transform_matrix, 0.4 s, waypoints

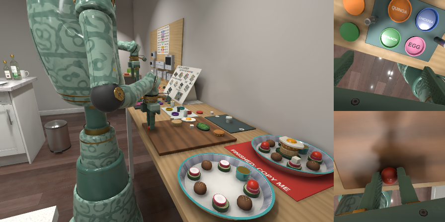R 230 -167 33, -1 1 -100, 2 -100 -1, 26. L 307 353 192, 0 0 -100, 0 -100 0, 110. Base. Camera -33 -863 357, 42 85 -32, 90 -44 2
right matrix: 1.000 0.024 -0.007 0.230 0.024 -1.000 0.007 -0.167 -0.007 -0.008 -1.000 0.033; gripper: 0.026
left matrix: 1.000 0.000 0.002 0.307 0.000 -1.000 0.000 0.353 0.002 0.000 -1.000 0.192; gripper: 0.110
base: 0.000 0.000 0.000

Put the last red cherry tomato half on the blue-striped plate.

right matrix: 1.000 0.020 -0.007 0.230 0.020 -1.000 0.007 -0.175 -0.007 -0.008 -1.000 0.060; gripper: 0.023
left matrix: 1.000 0.000 0.003 0.307 0.000 -1.000 0.000 0.353 0.003 0.000 -1.000 0.192
base: 0.000 0.000 0.001
